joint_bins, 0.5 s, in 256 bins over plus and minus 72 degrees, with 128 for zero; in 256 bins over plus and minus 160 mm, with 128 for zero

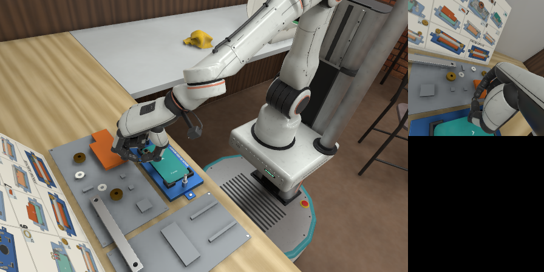R joints -1 -2 122 -55 41 59, 591 -68 41, 4 -4 -100, 79 -61 5, 0, tips 25 51 155, 26 80 157, 9 63 92, -14 60 81, -31 59 74. Torso joints 323. Base. Camera 837 396 616, -53 -52 -67, -77 63 12

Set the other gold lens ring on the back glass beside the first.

145 120 136 181 101 57 0 128 128 128 128 128 128 128 128 128 128 128 128 128 128 128 128 128 128 128
